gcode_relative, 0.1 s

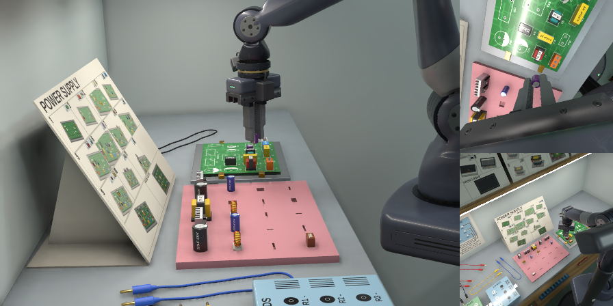R 433 163 102, 0 1 -100, -32 -95 -1, 15. Camera -205 1293 453, 50 -81 -29, -85 -52 -3

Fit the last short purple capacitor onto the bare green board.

G91 G1 X8.9 Y-13.7 Z-1.2 A0.1 B0.1 C-6.5 S0.0
